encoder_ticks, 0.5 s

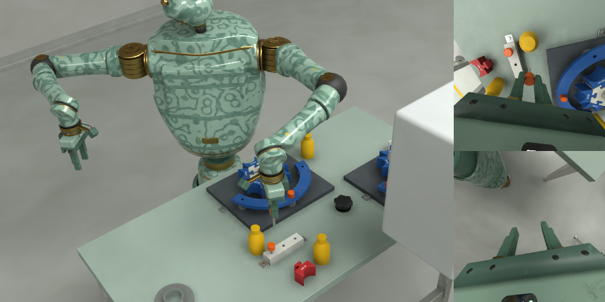R joints 89 90 -85 127 123 -107 -12, 334 -405 148, 0 0 -100, 99 -12 0, 47. L joints 103 36 -107 81 124 -92 -4, 552 227 120, 1 0 -100, -97 -24 -1, 20. Torso joints 353. Base. Camera 1765 278 1244, -80 -11 -59, -7 99 -8
3063,3077,1081,3498,3444,829,1910,47,3215,2455,828,2974,3463,997,1997,20,353,0,0,2048

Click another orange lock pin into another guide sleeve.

3065,3077,1082,3499,3447,827,1911,47,3288,2447,775,3310,3417,1061,2301,1,351,0,0,2048
